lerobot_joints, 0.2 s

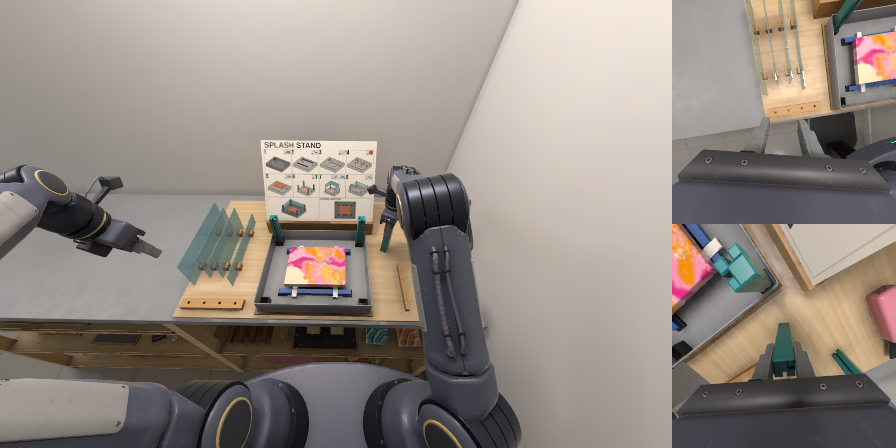R joints -27 55 -44 71 17 63 -68, 583 -188 127, 0 0 -100, 86 -52 0, 25. L joints -3 -3 -34 95 -9 67 -46, 368 448 301, 25 -7 -97, -26 -97 0, 40. Torso joints 577. Base. Head 0 47. Camera 53 1 730, 68 0 -73, 0 -100 0
{"right_j1.pos": -27.4, "right_j2.pos": 55.3, "right_j3.pos": -43.8, "right_j4.pos": 71.4, "right_j5.pos": 16.5, "right_j6.pos": 63.1, "right_j7.pos": -67.7, "right_grip.pos": 22, "left_j1.pos": -3.3, "left_j2.pos": -3.4, "left_j3.pos": -33.8, "left_j4.pos": 95.3, "left_j5.pos": -8.5, "left_j6.pos": 66.8, "left_j7.pos": -46.4, "left_grip.pos": 36, "t1.pos": 576.9, "forward.pos": 0.0, "left.pos": 0.0, "turn_left.pos": 0.0, "pan.pos": 0.0, "tilt.pos": 47.0}

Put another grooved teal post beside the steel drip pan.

{"right_j1.pos": -27.6, "right_j2.pos": 55.1, "right_j3.pos": -43.8, "right_j4.pos": 71.8, "right_j5.pos": 16.5, "right_j6.pos": 62.4, "right_j7.pos": -67.7, "right_grip.pos": 0, "left_j1.pos": -3.3, "left_j2.pos": -3.4, "left_j3.pos": -33.8, "left_j4.pos": 95.3, "left_j5.pos": -8.5, "left_j6.pos": 66.8, "left_j7.pos": -46.4, "left_grip.pos": 36, "t1.pos": 576.9, "forward.pos": -0.1, "left.pos": 0.0, "turn_left.pos": 0.0, "pan.pos": -0.1, "tilt.pos": 47.0}
